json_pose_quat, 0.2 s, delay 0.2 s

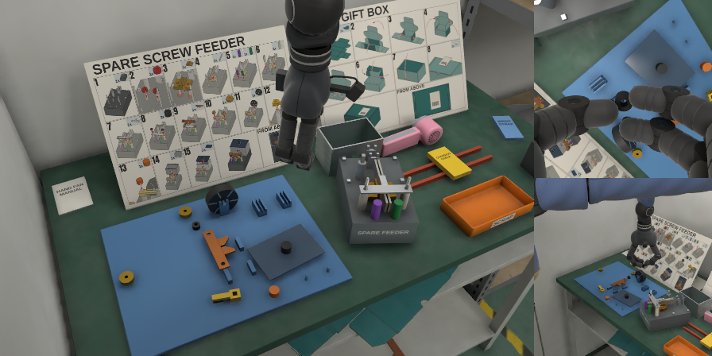R 677 -283 197, 2 0 -100, -45 89 -1, 4, tips 0 -16 159, 15 14 161, -15 8 159. Base. Camera 268 198 734, 52 -51 -69, -69 -72 0
{"arm": {"position": [0.677, -0.283, 0.197], "rotation": [0.008, -0.234, 0.972, -0.001], "gripper": 0.004, "thumb": [0.000, -0.016, 0.159], "index": [0.015, 0.014, 0.161], "middle": [-0.015, 0.008, 0.159]}, "base": [0.000, 0.000, 0.000]}

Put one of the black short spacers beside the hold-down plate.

{"arm": {"position": [0.611, -0.349, 0.188], "rotation": [0.008, -0.204, 0.979, -0.001], "gripper": 0.000, "thumb": [0.000, -0.014, 0.157], "index": [0.015, 0.011, 0.159]}}
